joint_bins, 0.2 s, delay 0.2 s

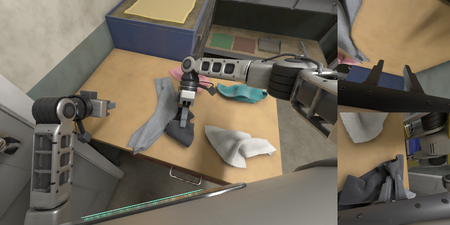R joints 60 26 -89 62 114 -95 -36, 359 -119 848, -71 29 -64, -60 23 77, 8. L joints 2 5 -9 119 12 -81 -7, 460 146 906, 60 -23 -77, 35 94 0, 46. Torso joints 481. Base. Head -12 57. Camera 108 -14 1340, 53 -11 -84, -20 -98 0

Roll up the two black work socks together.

128 125 128 122 128 125 124 10 128 128 128 128 128 128 128 107 128 128 128 128 128 128
